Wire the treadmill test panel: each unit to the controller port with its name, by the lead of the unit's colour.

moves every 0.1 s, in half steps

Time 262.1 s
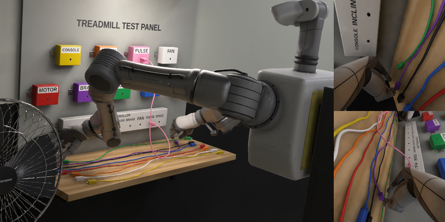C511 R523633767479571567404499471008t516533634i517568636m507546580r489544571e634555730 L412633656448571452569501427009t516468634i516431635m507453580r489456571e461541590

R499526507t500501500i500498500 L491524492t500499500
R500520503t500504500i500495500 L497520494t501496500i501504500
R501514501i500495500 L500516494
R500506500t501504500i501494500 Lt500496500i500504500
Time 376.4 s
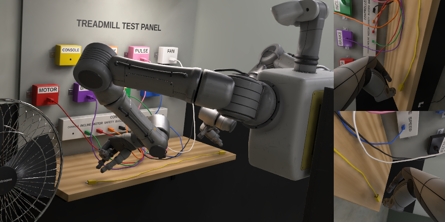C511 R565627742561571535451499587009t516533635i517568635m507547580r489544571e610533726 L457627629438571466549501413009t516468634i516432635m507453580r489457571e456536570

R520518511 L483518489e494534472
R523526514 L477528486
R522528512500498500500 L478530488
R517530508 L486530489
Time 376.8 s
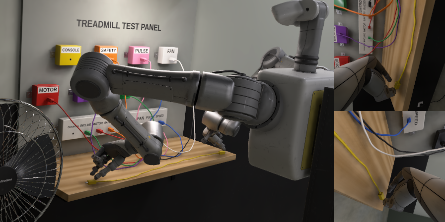C511 R569633744561571536451499587009t516533635i517568635m507547580r489544571e613536728 L452633626438571465549501413009t516468634i516432635m507453580r489457571e455542565

R511526505t501503500i500499500 L493524493t500499500i500501500
R507520501t501506500i500496500 L498520496t501496500i501505500
R504514501 L499516499
R503506500t501505500i500496500 Lt500497500i500505500
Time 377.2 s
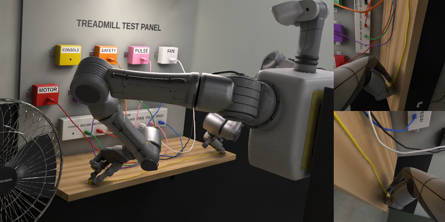C511 R570637745561571536451499587002t516537635i517565635m507547580r489544571e613539728 L451637626438571466549501413004t516464634i517436635m507453580r489457571e455545565

Rt500501500i500496500 Lt500497500i500505500
Rt501505498i501496498 Lt500502500i501505500
Rt502516494i503485494m500500498r500500497 Lt501491497i502510496m500500499r500500499
R501494499t503527489i505476489m500500496 L501494499t502480493i504520491m500500497r500500497
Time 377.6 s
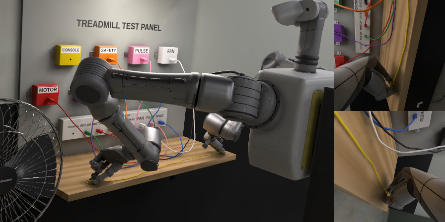C511 R570637745561571536450499587000t517539634i517563635m507547579r489544571e613539728 L451637626438571466549501413002t516465634i518439636m507453580r489457571e455545565

R500488497t503529488i505473488r500500497 L503488500t503470488i505526487m500500496
R497478494t503528488m500500497r500500497e494486497 L506478503t502474490i503522490r500500497
R496468493t503527488m500500497r500500497e493478496 L507468504t501483494i501514494m500500497r500500497e500480503
R493460490t503527488m500500497r500500497 L510462507t501488496i501510496m500500497r500500497e500472506
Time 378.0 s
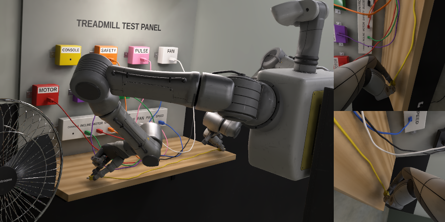C511 R569632744561571536450499587000t517540634i517563635m507547574r489544566e613536728 L452632627438571466549501413001t516463634i518439635m507453575r489457567e455543564

R493462487t503527488m500500497r500501497 L512462508t501488496m500500497r500500497
R495476490t503527488m500500497r500501497 L509474505t501489497m500500497r500499497
Rt503527488m500500497r500501497 Lt501489497m500500497r500499497
Rt503527488m500500497
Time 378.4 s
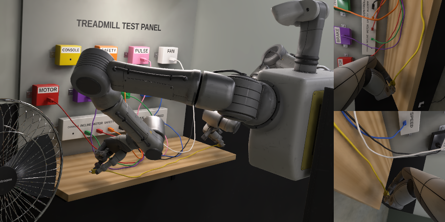C511 R568628743561571536450499587000t517540634i517563635m507547571r489545562e613533727 L453628628438571466549501413001t516463634i518439635m507453571r489456563e455539565

Rt503527488m500501497r500501498 Lt501488496m500500497r500499498
R500496497t502527488 L503496500
R490480485500494500500t502527488r500502499 L503484500501504501500
R475462471500486503500t502527488 L504468498503508500500t501488496m500499499r500498499
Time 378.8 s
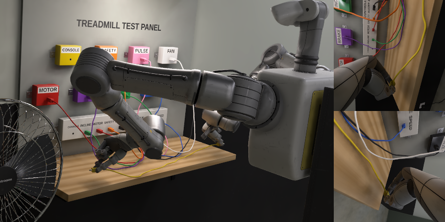C511 R566626741560571537448499585000t517540634i517563635m507548568r489547560e613532727 L453626628437571467548501412001t516463634i518439635m507452569r489455561e455539564

R459442453500478503500t502527488 L504454496504514498500
R452430441500472503500t502527488e480456486 L506444497506516500500e502460460
R443426432502466504500t502527488e474450484 L503434497506520500500e506452450
R436430428502464504500t502527488e471456481 L504424498507524501500e505450436
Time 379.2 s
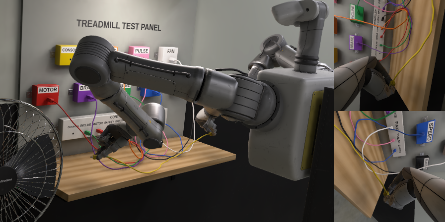C511 R554612729548572550431497572000t517540634i517563635m507548568r489547560e610523725 L454614628434572478536505407002t516463634i518439635m507452568r489453560e455531555

R430440426500462506500t502527488e466464481 L506420497508526500500t502487496i502513495e512452423
R426450421499460504500t502527488e461470480 L506420497508528500500t502484495i502515494e516454416
R421462420500458506500t502527488e457480479 L504418498507530498500t502481493i503518492
R420472419500456506500t502527488e453490477 L503420500507530498500t503478492i504521491
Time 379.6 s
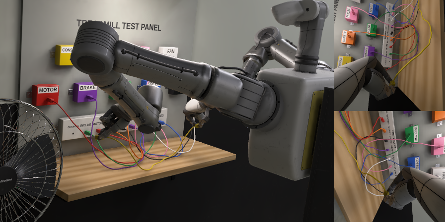C511 R537602713529573562413494548000t517540634i517563635m507548568r489547560e602516720 L455597629432573496515510402001t516463634i518439635m507452568r489453560e459521538

R419484420500456506500t502527488e451498479 L504420501510530498500t503475490i504523489
R417492422500456506500t502527488e451504479 L503422503510530498500t504473488i503526487
R416496420500454506500t502527488e451510479 L503424506508530500500t504474489
R417494422500454506500t502527488e456506477 L502424510508530500500t504474489
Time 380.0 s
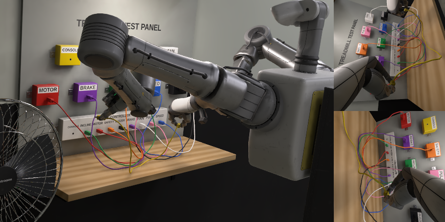C511 R520600699509573568403491522000t517540634i517563635m507548568r489547560e591516715 L455583630433573513497515401000t517462633i518439635m507452568r489453560e465515520

R419496423499454507500t502527488e461510480 L502424513510528498500t504474489
R419496423499454507500t502527488e466516484 L502426513510528498500t504473489
R417496425499454507500t502527488i505473487e466518484 L502426516508530500500t504473489
R416496423499454507500t502527488e464516480 L502426518508530500500t504473489
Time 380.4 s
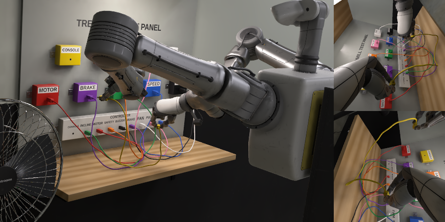C511 R499599680480573566402487485000t517540634i518563635m507548568r489547560e582518710 L455566635439572534473522406000t517462634i517439635m507452568r489453560e471513510

R414498425499456507500t502527488e464518480 L498428523510530498500t504473489
R416496426499456507500t502527488e464520477 L494428527510530498500t504473489
R416494426499456507500t502527488e464524477 L485432533508530500500t504473489i505525488
R414496427499458507500t502527488e466532481 L478438540508528500500t504473489
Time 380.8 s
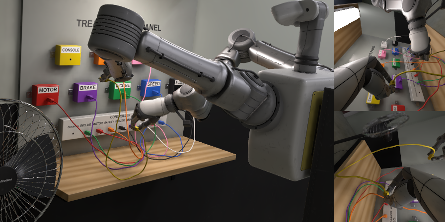C511 R479598663458571556412484456000t517540634i518563635m507548568r489547560e574520705 L453552641449570551454528416000t517462634i517439635m507452568r489453560e474509509

R410498432499460507500t503527488e463538478 L469446548508528500500t504473489
R406502439497462506500t503526488e461542474 L459458552508528500500t504473489
R399512465499464504500t503526488 L452470554508526500500t504473489
R395524494499466504500t503526488 L451480552508522500500t504473489
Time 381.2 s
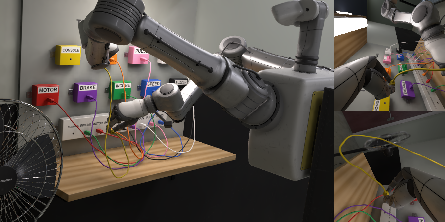C511 R458600652443570544427482434000t517540634i518563635m507548568r489547560e565528699 L443544653461567564439533428000t517462634i517439635m507452568r489453560e472500520

R403534535499478504500t503526488 L453490549506518500500t504473489e469510567
R418540563t503526489 L457496545504512501500t504473489e469520562
R436540574t503526489 L464498538t504473489e476516554
R450536571t503526488 L471496533t504473489e483508550
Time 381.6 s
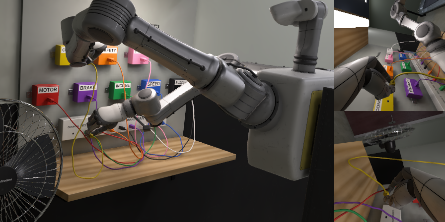C511 R442608661440570539432481430000t517540634i518563635m507548568r489547560e562544697 L435544662466565568433534434000t517462634i517439635m507452568r489453560e467502532

R463528559t503527488 L477494528t503476490i504522490e487506546
R474522547t503528488 L482496522500500500500t502485495i502515495m500499499r500500499
R485512527t503528488 L490498513t502489496i501510496
R495504514t503528488 L496498504i501511496
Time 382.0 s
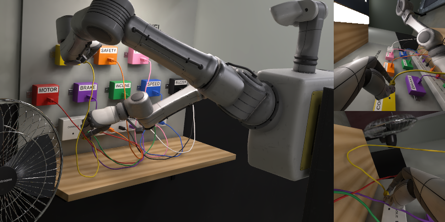C511 R435613671440570539432480430000t517540634i518563635m507548568r489547560e561553695 L430543667466565568433534434002t517462633i517438635m507451567r489453559e465502539

Rt503528488 Lt502489497
Rt503528488 Lm500501500r500500501
Rt503528488
Rt503528488
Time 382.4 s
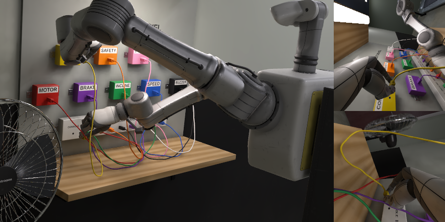C511 R435613671440569539432480430000t517540634i518563635m507548568r489547560e561554695 L430543666466565568433534434001t516463634i518438635m507451567r489453560e465502539

Rt503528488 L504498501
Rt503528488
Rt503528488 L506496500
R504496501t503528488 L507496501
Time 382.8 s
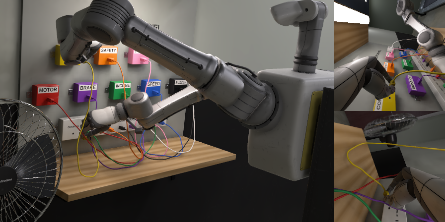C511 R435613671440570539432480430000t517540634i518563635m507548568r489547560e561554695 L430543667466565568433534434001t516463634i518438635m507452567r489453560e465502539

Rt503528487
Rt503528487
Rt503528487
Rt503528488
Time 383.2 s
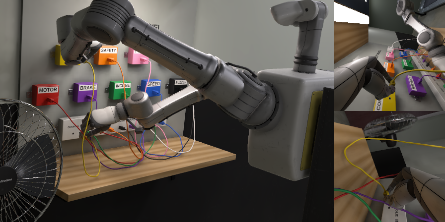C511 R435613672440569539432480430000t517541634i518563635m507548568r489547560e561554695 L430543667466565568433534434001t516463634i518438635m507452567r489453560e465502539

Rt503528488
Rt503528488
Rt503528487
Rt503528487
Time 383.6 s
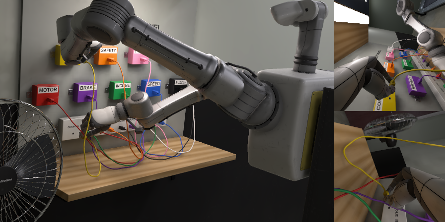C511 R435613672440569539432480430000t517540634i518563635m507548568r489547560e561554695 L430543667466565568433534434001t516463634i518438635m507452567r489453560e465502539

Rt503528487
Rt503528488
Rt503528488
Rt503528487
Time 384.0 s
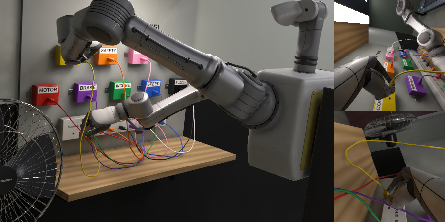C511 R435613672440569539432480430000t517540634i518563635m507548568r489547560e561554695 L430543667466565568433534434001t516463634i518438635m507452567r489453560e465502539

Rt503528487
Rt503528487
Rt503528488
Rt503528488
Rt503528487
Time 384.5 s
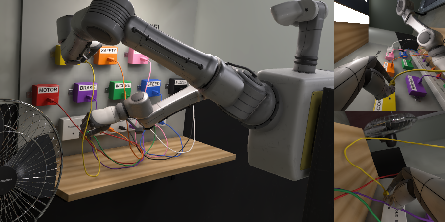C511 R435613672440569539432480430000t517540634i518563635m507548568r489547560e561554695 L430543667466565568433534434001t516463634i518438635m507452567r489453560e465502539

R503498500t503528487 L503498500
R496500510t503528487 L493500507
R488502519500502500500t503528488 L483502515
R481502526t503528488 L475504521
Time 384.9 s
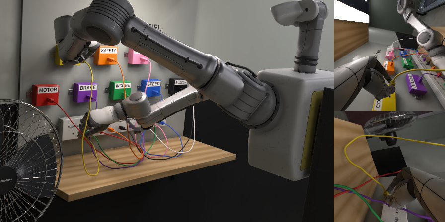C511 R433613674440570540431480430000t517541634i518563635m507548568r489547560e560555694 L428544669466565568433534434001t516463634i518438635m507452567r489453560e465502542

R480502527500502500500t503528487 L474502522
R482500525t503528487 L478500520
R488498519499502501500t503528487 L484498517
R490496513t503528488 L489496512
